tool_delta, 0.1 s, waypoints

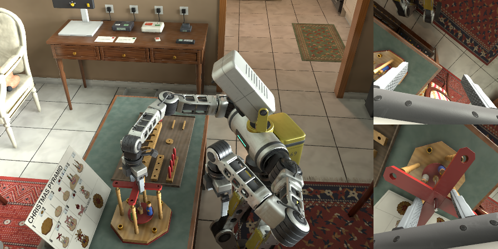R -218 1076 1042, 0 100 0, 62 0 -79, 58. L 85 946 843, 0 100 0, 32 0 -95, 110. Base. Camera 2097, -1 60 80, 100 2 0

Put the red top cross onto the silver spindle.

R500500512501500498490 L500500501
